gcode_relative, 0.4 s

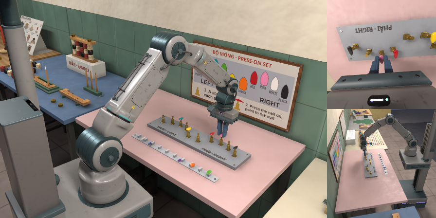R 630 -6 893, 0 0 -100, -13 99 0, 13. Base. Camera -279 -731 1581, 56 69 -45, 78 -63 1

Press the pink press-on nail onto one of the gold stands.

G91 G1 X-0.3 Y-0.3 Z-14.0 A0.0 B0.0 C0.0 S0.0
